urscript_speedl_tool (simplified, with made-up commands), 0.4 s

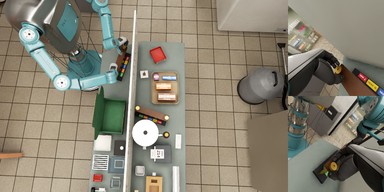R -213 1367 524, 0 100 0, 8 0 100, 34, tips 15 22 125, 24 71 125, 6 71 125. L -152 1366 726, 0 100 0, -53 0 -85, 34, tips 15 -22 125, 24 -71 126, 7 -71 126. Base. Camera 1504, 0 97 25, 100 0 0

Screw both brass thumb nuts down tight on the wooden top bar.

right: speedl(in_tool([0.000, 0.000, 0.000, 0.00, 0.00, 0.00]), a=5)
right: rq_move(197)
right: set_thumb([0.000, 0.019, 0.000])
right: set_index([0.000, -0.016, 0.001])
right: set_middle([0.000, -0.017, 0.000])
left: speedl(in_tool([0.002, -0.001, 0.003, 0.00, 0.00, 0.00]), a=5)
left: rq_move(201)
left: set_thumb([0.000, -0.021, 0.000])
left: set_index([0.000, 0.020, 0.000])
left: set_middle([0.000, 0.021, 0.002])
set_base([0.000, 0.000, 0.000])
